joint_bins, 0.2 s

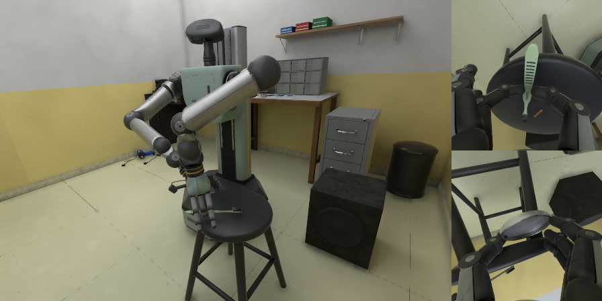R joints 65 7 -102 91 -36 0 -15, 336 231 419, -26 67 -70, -96 -9 27, 60, tips 0 -42 145, 23 44 147, 0 36 147, -23 36 147. L joints 106 46 -129 103 -69 1 -168, 490 344 479, -4 15 -99, -68 -73 -8, 8, tips 0 15 129, 23 -83 142, 0 -10 131, -23 -83 142. Torso joints 357. Camera 905 801 933, -71 -61 -35, -63 77 -5

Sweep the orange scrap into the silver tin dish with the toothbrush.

128 128 128 128 128 128 128 115 128 128 128 128 128 128 128 128 128 128 128 128 123 128 127 126 132 125 127 0 128 128 128 128 128 128 128 128 128 128 128 128 128
